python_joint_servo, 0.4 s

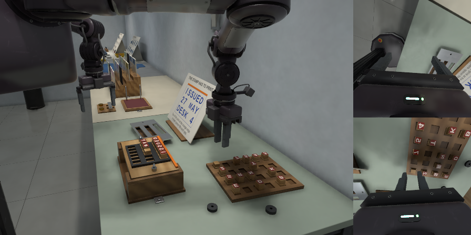R joints 88 44 -109 93 -70 -3 153, 487 -226 856, -1 0 -100, -25 -97 0, 28. L joints 90 69 -110 130 -75 -12 52, 330 256 891, 0 0 -100, 99 -13 0, 110. Torso joints 756. Base. Camera -87 -661 1203, 63 69 -36, 74 -67 -1
right.servo_j([1.533, 0.764, -1.904, 1.621, -1.216, -0.046, 2.673])
right.gripper.move(0.028)
left.servo_j([1.579, 1.204, -1.914, 2.267, -1.306, -0.214, 0.904])
left.gripper.move(0.110)
torso.move(0.756)
base.move(0.000, 0.000, 0.000)

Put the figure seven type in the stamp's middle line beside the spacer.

right.servo_j([1.457, 0.709, -1.888, 1.376, -1.165, -0.013, 2.721])
left.servo_j([1.579, 1.205, -1.914, 2.268, -1.306, -0.214, 0.904])
